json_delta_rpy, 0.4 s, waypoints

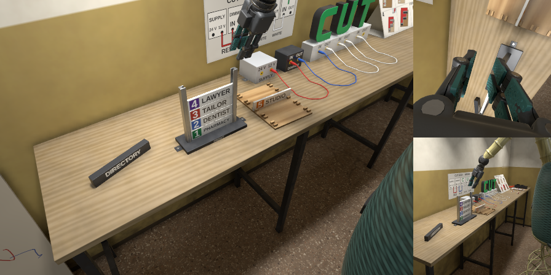R 712 -190 276, 41 2 -91, -90 16 -40, 30. Base. Camera 161 385 613, 60 -45 -66, -64 -77 -5

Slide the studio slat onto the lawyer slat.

{"arm": {"position": {"x": -12.3, "y": -115.2, "z": -84.0}, "rotation": {"roll": -3.7, "pitch": 3.1, "yaw": -2.2}}}
